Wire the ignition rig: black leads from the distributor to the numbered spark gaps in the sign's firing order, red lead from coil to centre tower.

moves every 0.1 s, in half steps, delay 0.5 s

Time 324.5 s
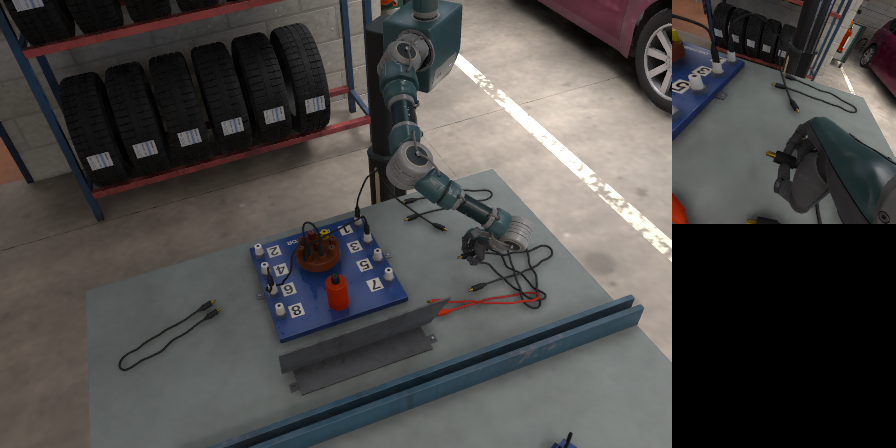C543 R568810541466594494482500598002t516536605i518561607m507545562r490542556l478542551e528728549

R499438504500502500500
R499452504t502515491i503484490r500501500
R500464502
R499482502
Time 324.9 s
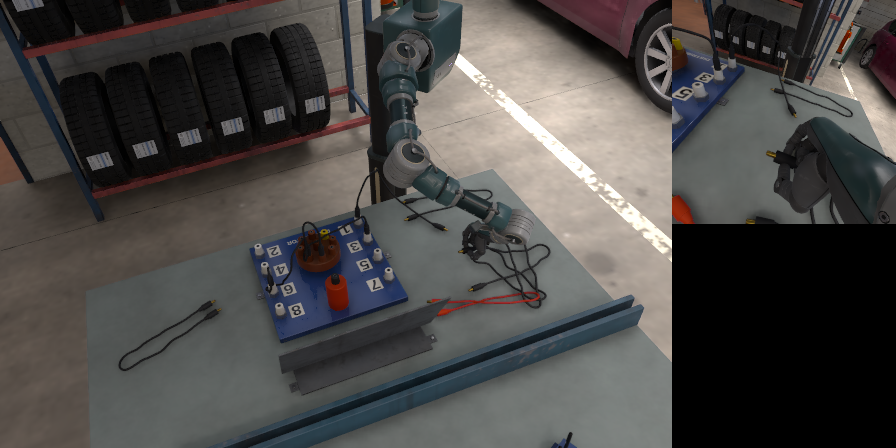C543 R568803541466594494482500598002t516536605i518561607m507545562r490542556l478542551e525725548

hold
hold
hold
hold
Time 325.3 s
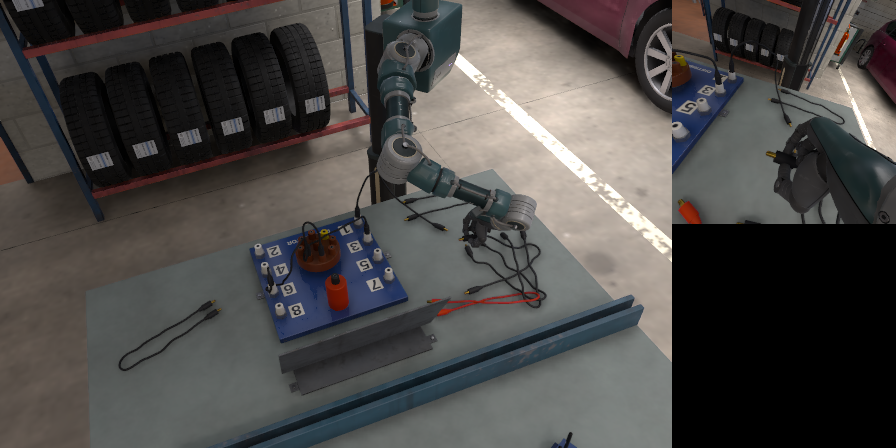C543 R567792542466594494483500598002t516536605i519560607m507545562r490543556l478542551e521721547

hold
hold
hold
hold
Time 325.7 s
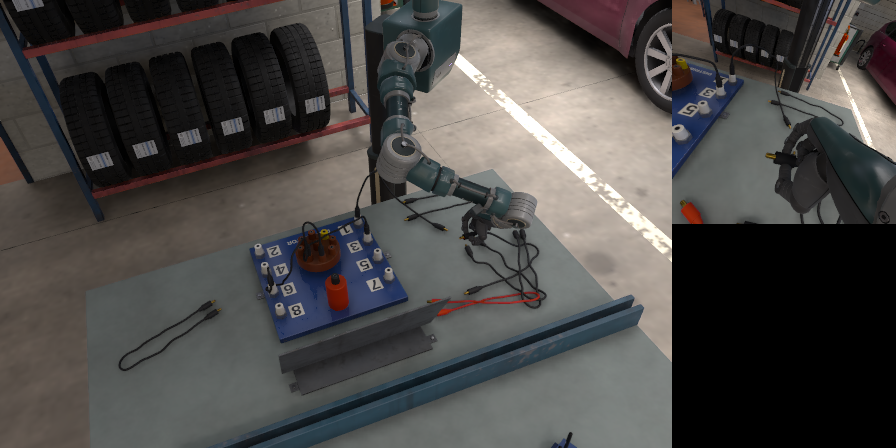C543 R567790541466594494483500598002t515536605i520560607m507545562r490543556l478542551e521720547

Rt502515492i501485491 B499502496
B495506487
B490512472
B485518458
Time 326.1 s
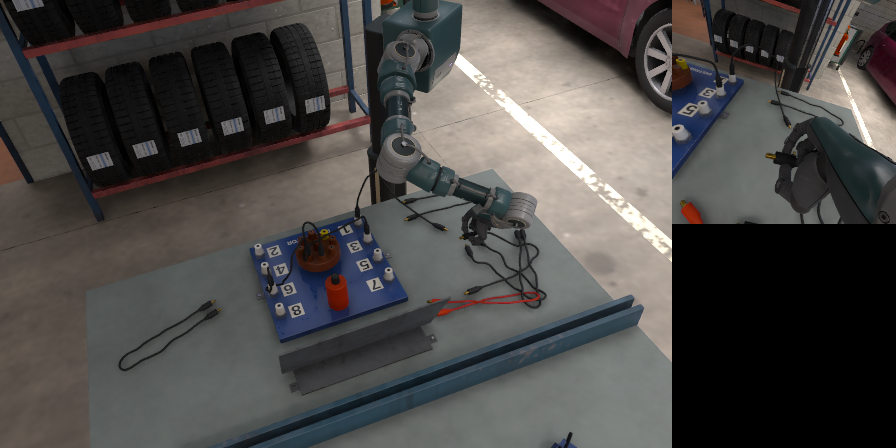C543 R567790541466594494483500598002t515536605i520560607m507545562r490543556l478542551e521720547

B481524445
B478529435
R501498504 B475533427
B474535422
B473536419
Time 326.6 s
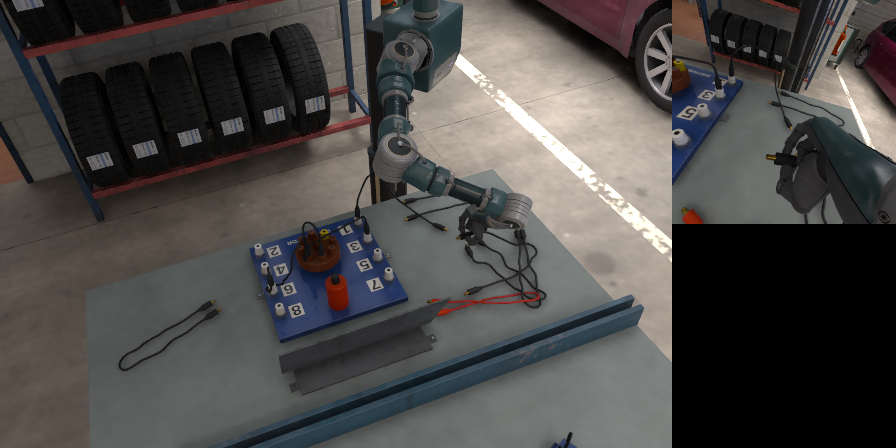C543 R563791543466594495486500599002t513536605i520560607m507545562r490543556l478542551e516720550

B474536419
B475535422
B477533428
B479529435
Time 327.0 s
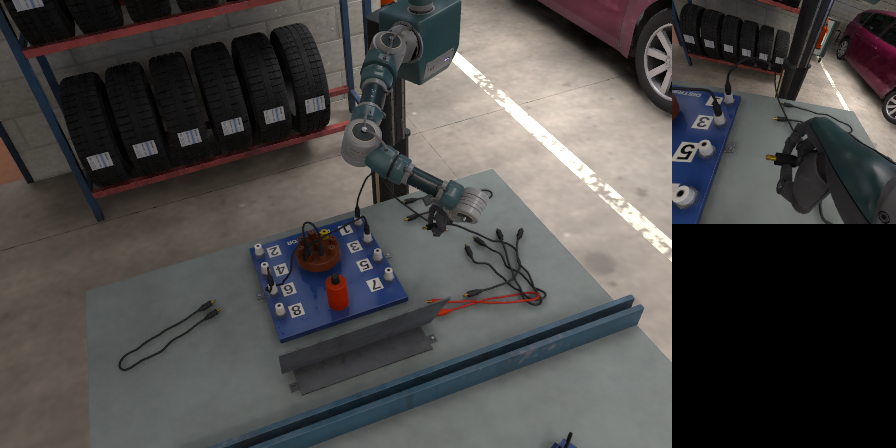C543 R540790555466594501503500600001t513536605i520560607m507545562r490543556l478542551e495720570

B481524445
B485518457
B490512471
B495506485
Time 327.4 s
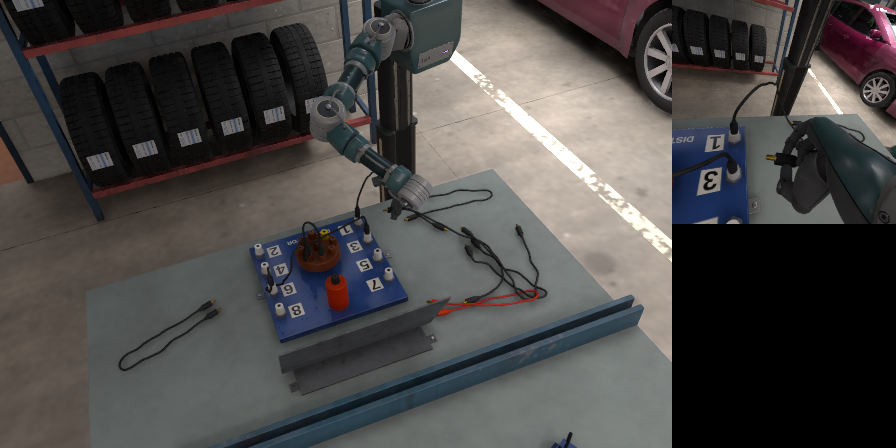C543 R514790575467594509525500597001t513536605i520560607m507545562r490543556l478542551e474720600

hold
hold
hold
hold
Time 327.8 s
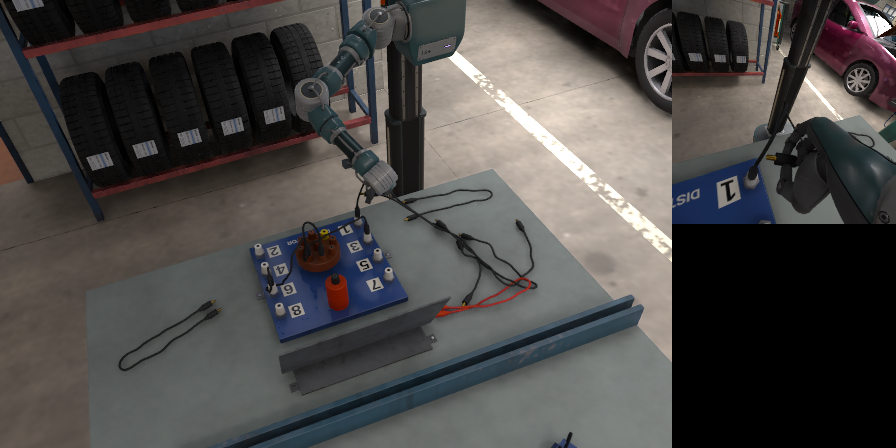C543 R499790594469594514541500591001t513536605i520560607m507545562r490543556l478542551e464720624

hold
hold
hold
hold
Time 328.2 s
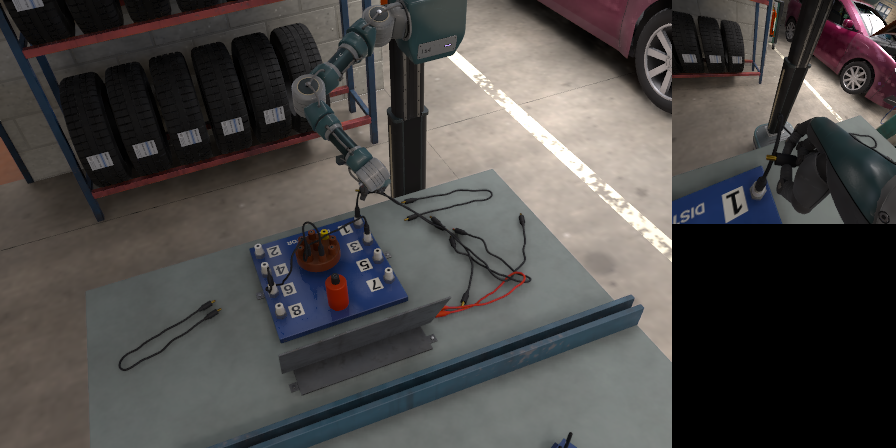C543 R497791596469594515543500590001t513536605i520560607m507545562r490543556l478542551e462720628

hold
hold
hold
hold
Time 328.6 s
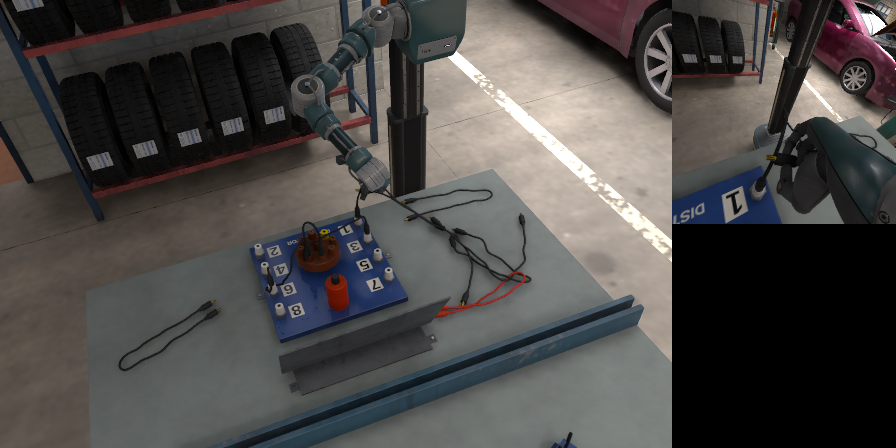C543 R497790596469594515543500590001t513536605i520560607m507545562r490543556l478542551e462720628

hold
R500482498496502501500
R498468492492506500500
R499462490484514502500
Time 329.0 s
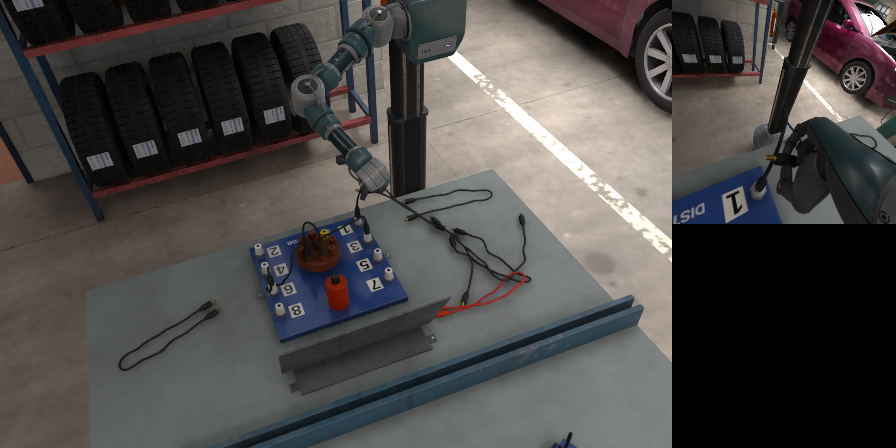C543 R497790596469594515543500590001t513536605i520560607m507545562r490543556l478542551e462720628

R498468492478520502500
R498470490472524503500
R498470490470526504500
R499472490470526504500
R499474490469526502500
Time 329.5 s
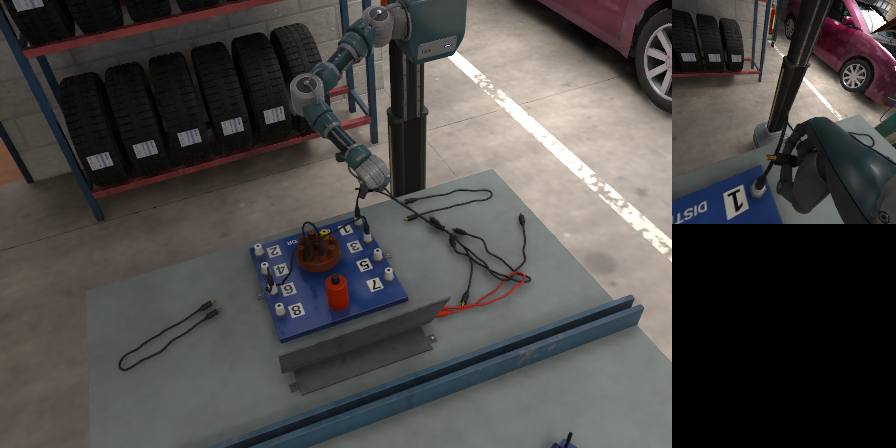C543 R497787595469594513544502590001t513536605i520560607m507545562r490543556l478542551e461719629

R498476490469526502500
R498478490469526502500
R498480490470526504500
R499482490470528504500
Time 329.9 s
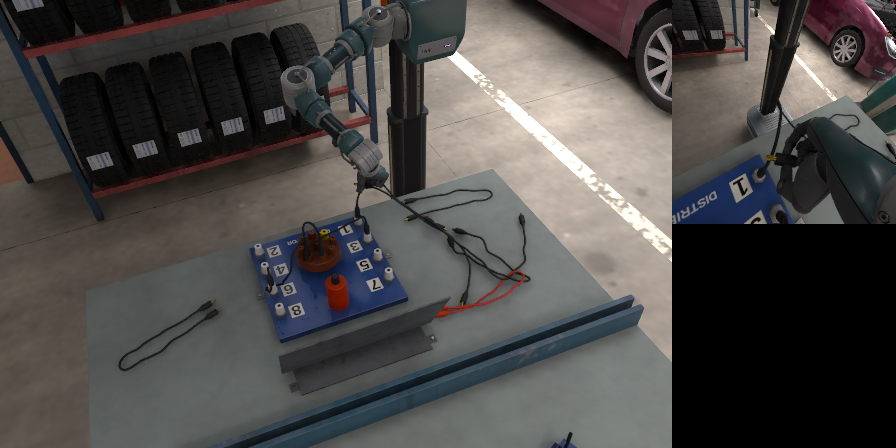C543 R496781592468595501558518580001t513536605i520560607m507545562r490543556l478542551e455714633

R499482490469528502500
R499484490469528502500
R498486490469526502500
R498488490471526501500
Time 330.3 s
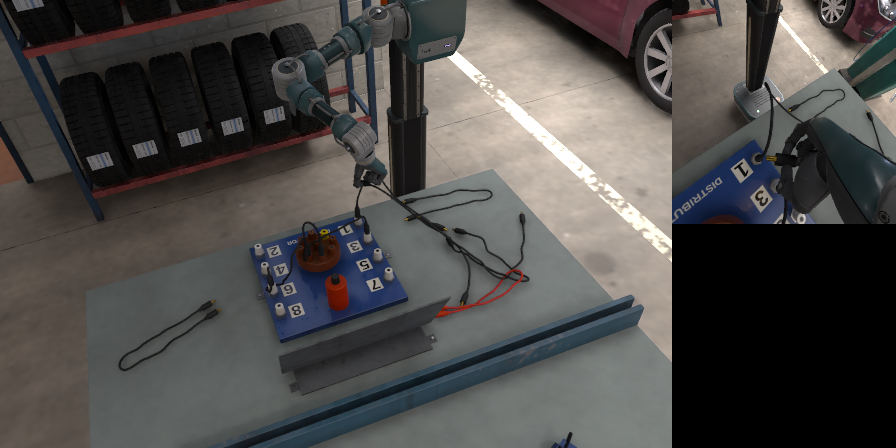C543 R495777589465593488570534562001t512536605i520560607m507545562r490543556l478542551e449711640

R498488490471528501500
R498490490471528501500
R499490490471528501500
R499490488471528501500
